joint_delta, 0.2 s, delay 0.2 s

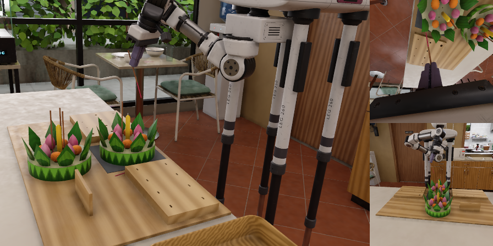R joints 64 116 -65 120 -74 107 -60, 633 -34 291, 19 -32 -93, 86 51 0, 2. Torso joints 629. Base. Camera 1108 1036 517, -50 -79 -34, -85 52 6

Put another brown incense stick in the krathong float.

R400507451594335439427498 B500500500
